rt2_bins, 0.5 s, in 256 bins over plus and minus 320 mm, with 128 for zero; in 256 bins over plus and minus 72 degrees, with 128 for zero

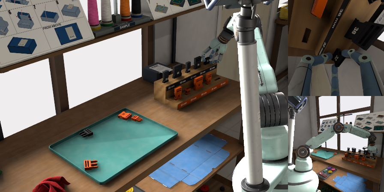R 529 -484 127, 50 -2 -87, 86 -6 50, 34, tips 0 -19 144, 26 10 146, -25 10 146. Base. Camera -492 1137 879, 61 -65 -46, -73 -68 -1

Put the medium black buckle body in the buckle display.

0 128 128 128 128 137 128 221 128 128 128 128 128 128 128 128 128 128 128 128
